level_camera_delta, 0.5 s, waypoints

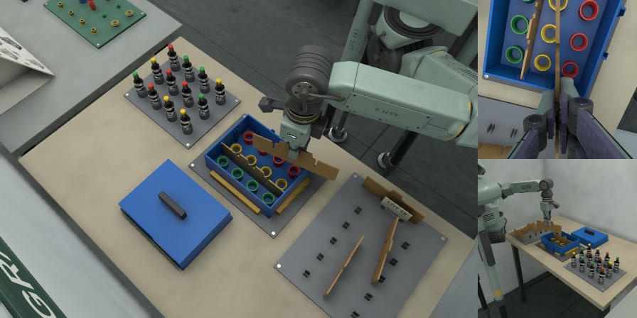R 104 731 412, 1 100 0, 46 0 89, 2. Base. Camera 890, -2 88 47, 100 2 0

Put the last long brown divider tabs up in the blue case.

R442512550501530501498 B500500500
